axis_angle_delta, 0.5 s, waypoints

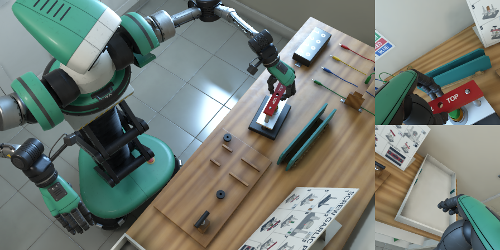R 456 -300 1168, 0 0 -100, 100 0 0, 96, tips 15 -12 123, 21 106 124, 4 106 125, -13 107 122, -28 104 102. L 518 465 1052, 4 -4 -100, -94 -35 -2, 25, tips 15 -25 124, 23 -65 126, 6 -66 124, -10 -43 56, -22 -42 51. Base. Camera 935 -289 2223, -39 32 -86, 65 76 -2

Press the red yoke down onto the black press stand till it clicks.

right position: 0.1 0.1 0.0
left position: 0.0 0.2 1.0; rotation: -0.63 0.63 0.45 0.3; gripper: 1.1; thumb: 0.5 -3.9 -1.7; index: -0.3 2.2 -0.8; middle: -0.1 1.8 -0.7; ring: 0.0 0.0 0.0; little: 0.1 0.1 0.1
base: 0.0 0.0 0.0
